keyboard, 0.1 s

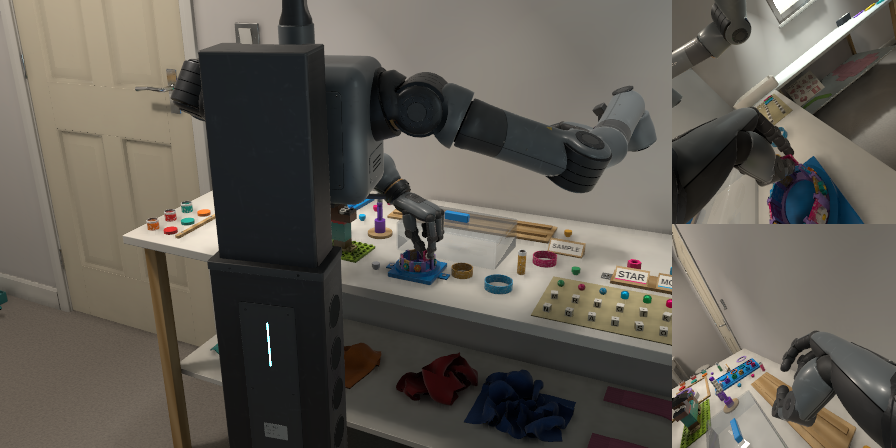R 453 490 1615, -85 52 10, 2 -15 99, 10, tips 17 28 108, 26 65 109, 6 44 75, -13 40 66. L 181 659 1444, 19 96 -21, -78 28 57, 0, tips 17 -35 123, 24 -54 125, 6 -45 63, -14 -43 56. Base. Camera 725, -1 38 93, 100 3 0

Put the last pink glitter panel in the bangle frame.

L> f2 w1
